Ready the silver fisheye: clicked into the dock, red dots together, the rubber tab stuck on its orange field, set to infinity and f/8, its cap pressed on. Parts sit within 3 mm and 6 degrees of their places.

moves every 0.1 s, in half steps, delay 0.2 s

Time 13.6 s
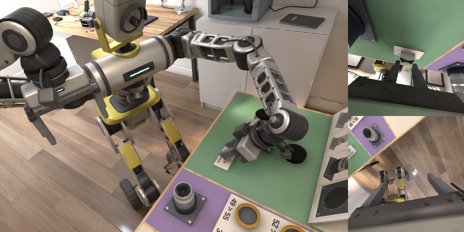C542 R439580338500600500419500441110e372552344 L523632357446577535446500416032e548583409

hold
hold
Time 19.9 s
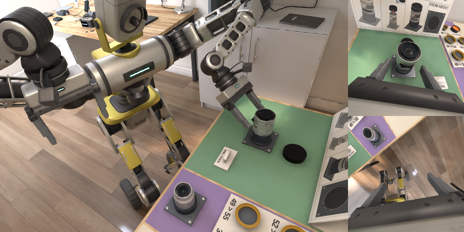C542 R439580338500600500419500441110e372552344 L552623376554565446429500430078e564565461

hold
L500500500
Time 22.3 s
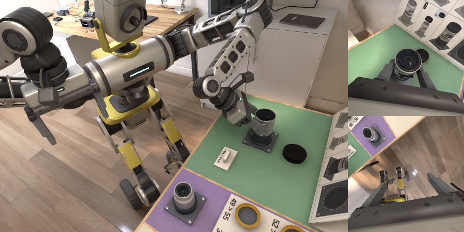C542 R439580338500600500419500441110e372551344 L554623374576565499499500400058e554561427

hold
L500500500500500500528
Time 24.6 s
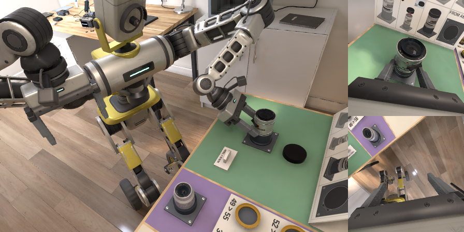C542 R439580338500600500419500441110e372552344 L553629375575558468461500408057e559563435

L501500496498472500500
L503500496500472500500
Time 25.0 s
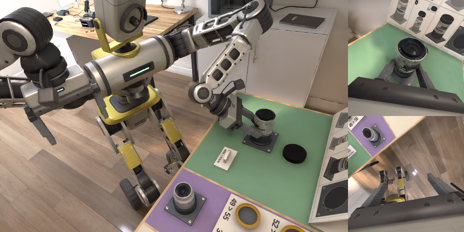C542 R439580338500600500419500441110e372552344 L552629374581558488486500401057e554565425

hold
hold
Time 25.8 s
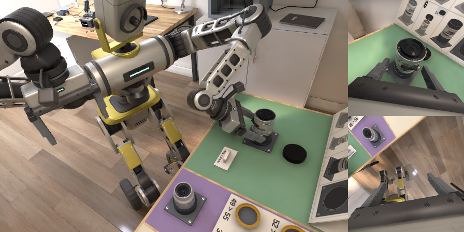C542 R439580338500600500419500441110e372552344 L553629374582558496495500400087e553565422

L463474502e468458488
L449464501500502502500e456444486
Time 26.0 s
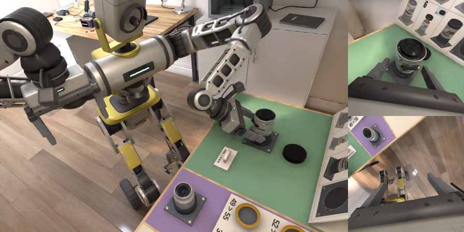C542 R439580338500600500419500441110e372552344 L552629374582558496495500400087e552564422

L451458502501502504500e452436496
L468446497505506519500e474438530
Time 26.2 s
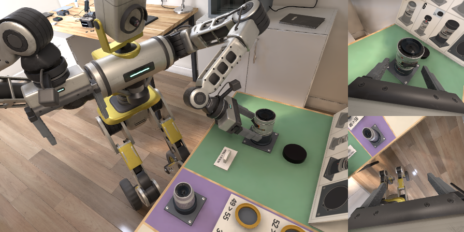C542 R439580338500600500419500441110e372552344 L547625374582558496494500400087e547558420

L490434490508512534500
L515428484510516548500
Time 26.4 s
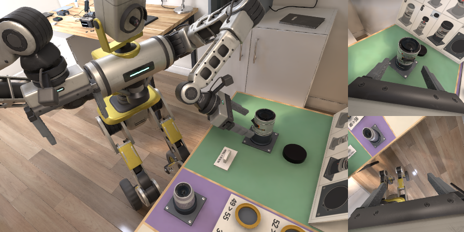C542 R439580338500600500419500441110e372552344 L542620374580560495493501400087e543551423

L532432477513520555500
L550450470514522559500
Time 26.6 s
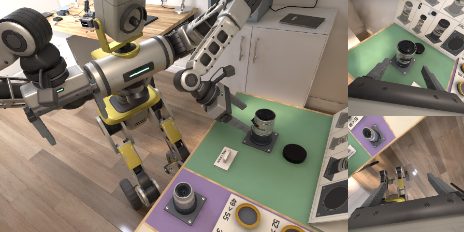C542 R439580338500600500419500441110e372552344 L542613373570571493488503401087e548549432

L565470465514522557500
L574496460513520553500
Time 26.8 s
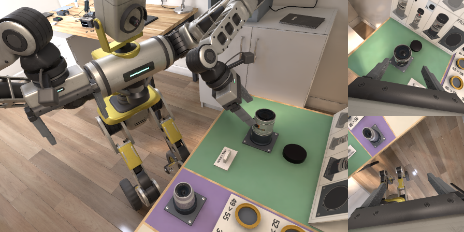C542 R439580338500600500419500441110e372552344 L546605370552585493479504402087e553552438

L574516460512520549500
L569540465510516538500
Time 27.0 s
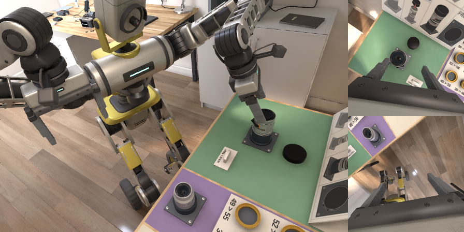C542 R439580338500600500419500441110e372552344 L551603367536593494473504404087e555554439

L560562472506510525500
L551578476503506517500
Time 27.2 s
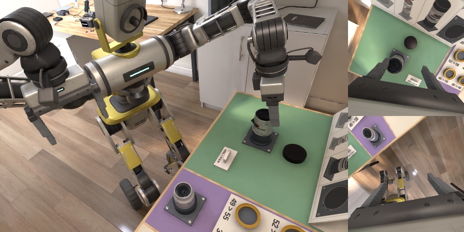C542 R439580338500600500419500441110e372552344 L559605362517598496465503406087e557559436

L542582479502504511500
L533570483503504507500
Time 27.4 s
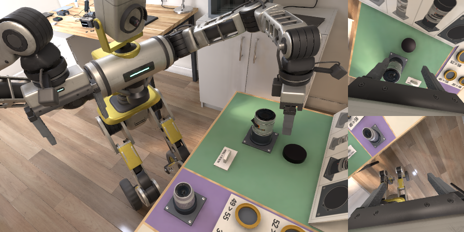C542 R439580338500600500419500441110e372552344 L567613359505600499461501408087e558568430

L522550490
L511526496500502500500
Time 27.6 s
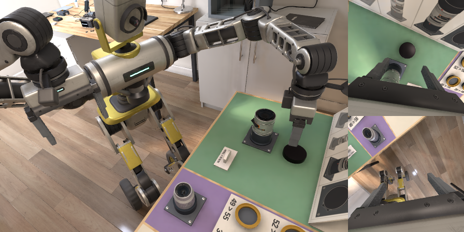C542 R439580338500600500419500441110e372552344 L572622357500600500460500409087e559573427

L504508499
hold
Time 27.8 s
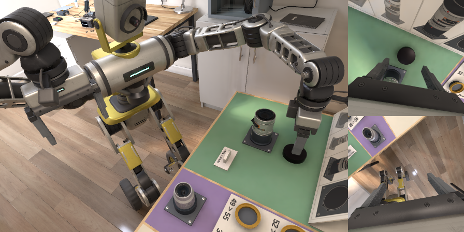C542 R439580338500600500419500441110e372552344 L573627356500600500459500409087e559574426

hold
L500518498
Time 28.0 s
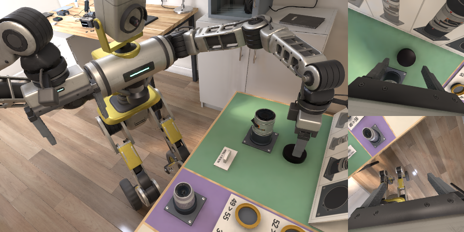C542 R439580338500600500419500441110e372552344 L574627356500600500458500409087e559575426

L500536498500498500494
L500548500e504514501
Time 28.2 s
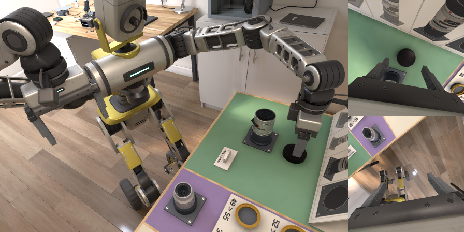C542 R439580338500600500419500441110e372552344 L574628355500600500458500409087e559575426

L500546500
L500540500
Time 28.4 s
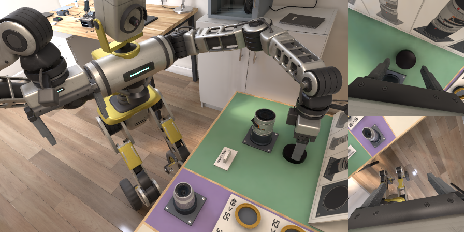C542 R439580338500600500419500441110e372552344 L574632355500600500459500409081e559576426

L500534500
L500520500
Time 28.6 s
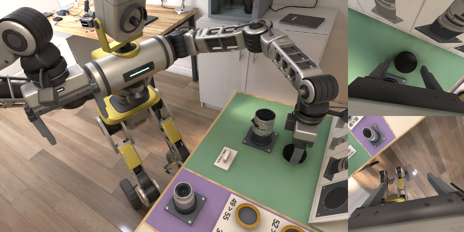C542 R439580338500600500419500441110e372552344 L574638355500600500459500409081e560579426

hold
hold
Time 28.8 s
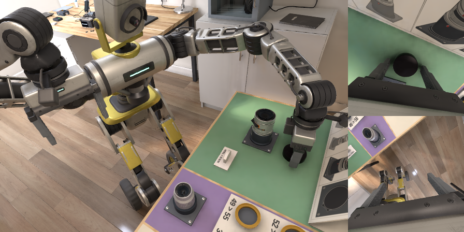C542 R439580338500600500419500441110e372552344 L574640355500600500459500409081e560579426

L500500500500500500490
hold
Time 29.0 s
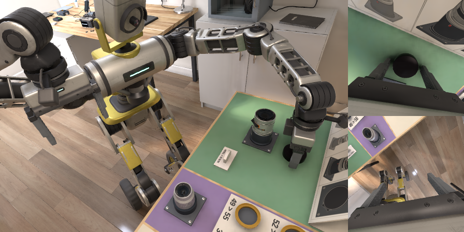C542 R439580338500600500419500441110e372552344 L574641355500600500459500409081e560580426

hold
hold
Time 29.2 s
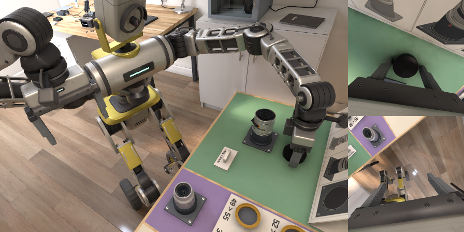C542 R439580338500600500419500441110e372552344 L574641355500600500459500409071e560580426

L500500500500500500476
hold
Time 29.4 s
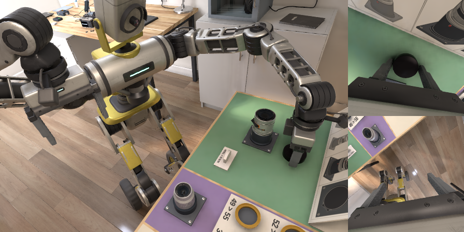C542 R439580338500600500419500441110e372552344 L574641355500600500459500409071e560580426

hold
hold
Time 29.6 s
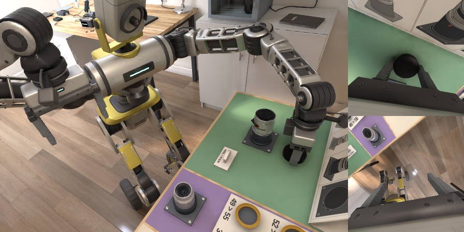C542 R439580338500600500419500441110e372552344 L574641355500600500459500409062e560580426

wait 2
L500474500
L500446500
L500420500
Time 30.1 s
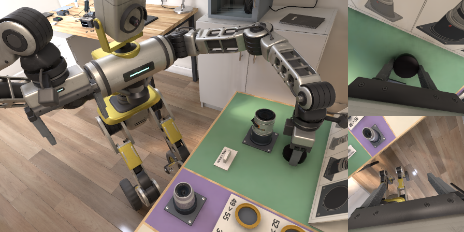C542 R439580338500600500419500441110e372552344 L574639355500600500459500409062e560579426

L500406500
L498400502
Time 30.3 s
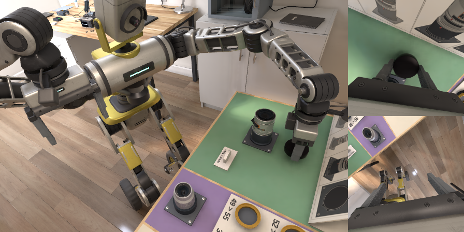C542 R439580338500600500419500441110e372552344 L574631355500600500459500409062e559576426

L491404507
L471428527
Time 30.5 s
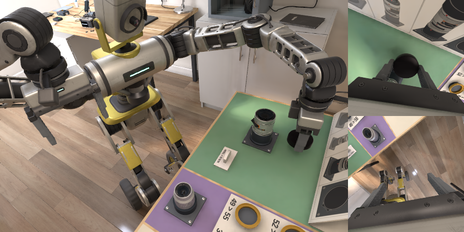C542 R439580338500600500419500441110e372552344 L574620355500600500459500409062e557571425

L449454550e514462559
L436480564
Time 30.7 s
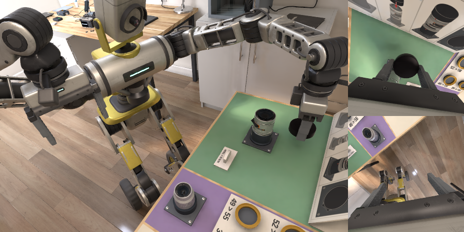C542 R439580338500600500419500441110e372552344 L571611358500600500459500409062e557567428

L432498565
L444508555
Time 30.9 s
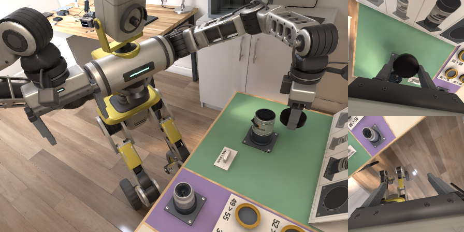C542 R439580338500600500419500441110e372552344 L564608365501600500459500409062e559564436

L458506541
L476504522
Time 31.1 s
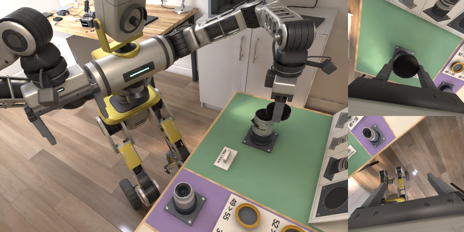C542 R439580338500600500419500441110e372552344 L558609371501600500459500409062e561563442

hold
hold
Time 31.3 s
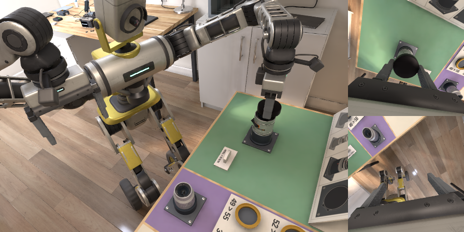C542 R439580338500600500419500441110e372552344 L555609373500600500459500409062e562564444

hold
L498512500
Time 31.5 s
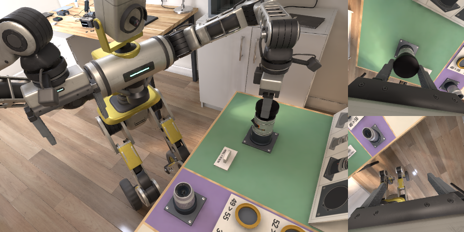C542 R439580338500600500419500441110e372552344 L555609374500600500459500409062e562564445

L498522500
L500524500
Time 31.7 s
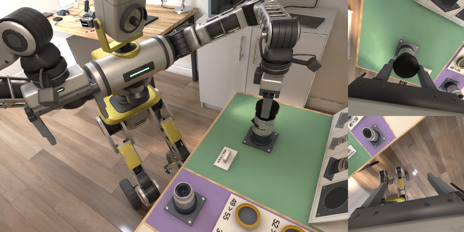C542 R439580338500600500419500441110e372552344 L555610374500600500459500409062e562564445

L500520500
L500518500
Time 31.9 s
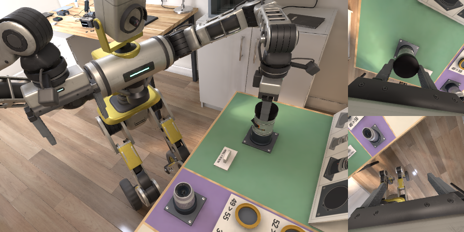C542 R439580338500600500419500441110e372552344 L555613374500600500459500409062e563565445

L500518500
L500518500
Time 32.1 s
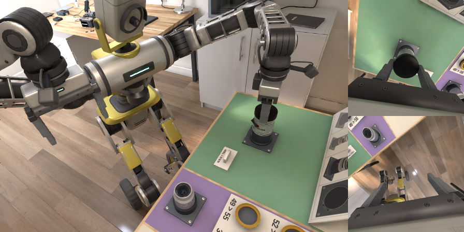C542 R439580338500600500419500441110e372552344 L555615374500600500459500409062e563566445

L500516500
L500518500
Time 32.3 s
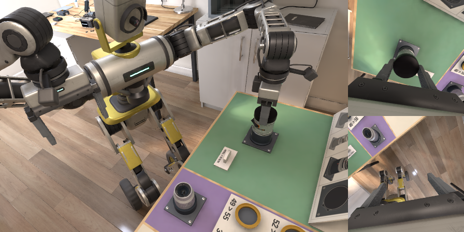C542 R439580338500600500419500441110e372552344 L555616374500600500459500409062e563566445

hold
L500508500
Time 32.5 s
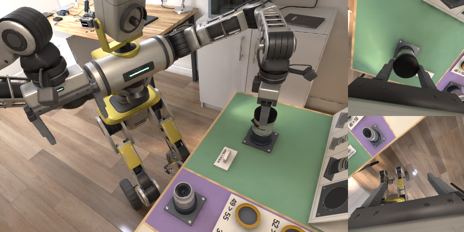C542 R439580338500600500419500441110e372552344 L555616374500600500459500409062e563567445

L500500500
L500498500
hold
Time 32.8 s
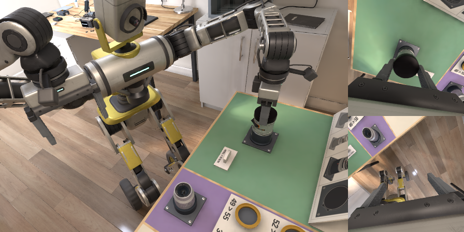C542 R439580338500600500419500441110e372552344 L555616374500600500459500409062e563567445

hold
hold
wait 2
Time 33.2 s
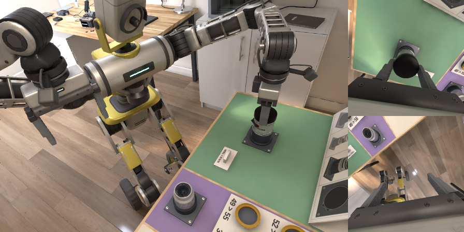C542 R439580338500600500419500441110e372552344 L555616374500600500459500409062e563567445

L500500500500500500528
hold
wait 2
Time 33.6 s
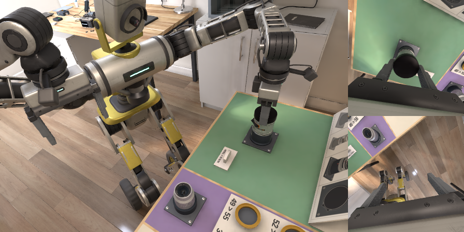C542 R439580338500600500419500441110e372552344 L555616374500600500459500409077e563567445

L500496500
L498476500e494484501
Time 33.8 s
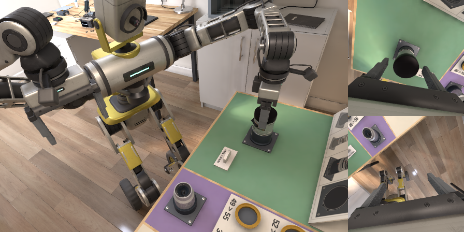C542 R439580338500600500419500441110e372552344 L555616374500600500459500409090e563567445

L493452503
L475442516
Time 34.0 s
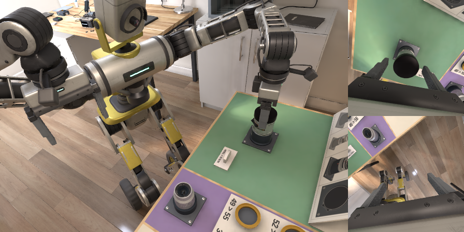C542 R439580338500600500419500441110e372552344 L555616374500600500459500409090e563566445

L454446529
L434460541
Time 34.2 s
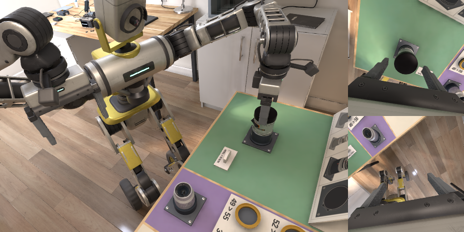C542 R439580338500600500419500441110e372552344 L554611374500600500459500409090e562564445

L425476548
L434488543e496484526
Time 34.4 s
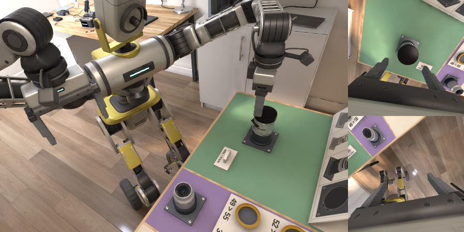C542 R439580338500600500419500441110e372552344 L548604378500600500459500409090e561560449

L452492532e495486519
L475496516500500502500
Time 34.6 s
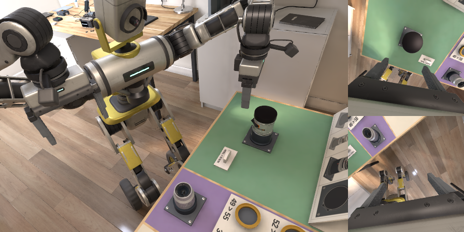C542 R439580338500600500419500441110e372552344 L539601383500600500459500409090e561559452

L491500505
hold
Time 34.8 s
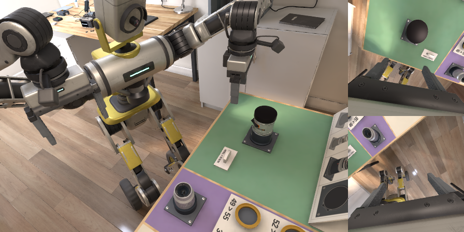C542 R439580338500600500419500441110e372552344 L535601386500600500459500409090e561558453

L500500500
hold
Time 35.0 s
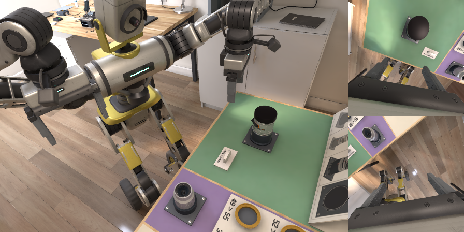C542 R439580338500600500419500441110e372552344 L535601386500600500459500409090e561558453

hold
hold
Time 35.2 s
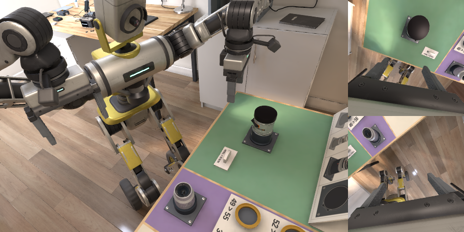C542 R439580338500600500419500441110e372552344 L535601386500600500459500409090e561558453

hold
hold
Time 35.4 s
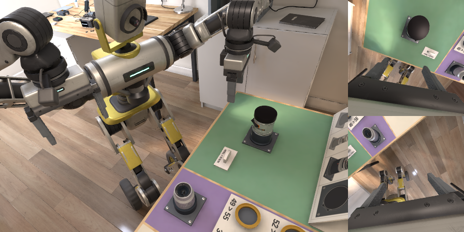C542 R439580338500600500419500441110e372552344 L535601386500600500459500409090e561558453

hold
hold
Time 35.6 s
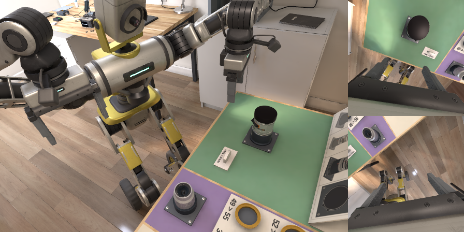C542 R439580338500600500419500441110e372552344 L535601386500600500459500409090e561558453

hold
hold
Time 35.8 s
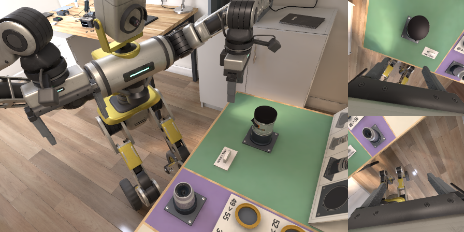C542 R439580338500600500419500441110e372552344 L535601386500600500459500409090e561558453

done
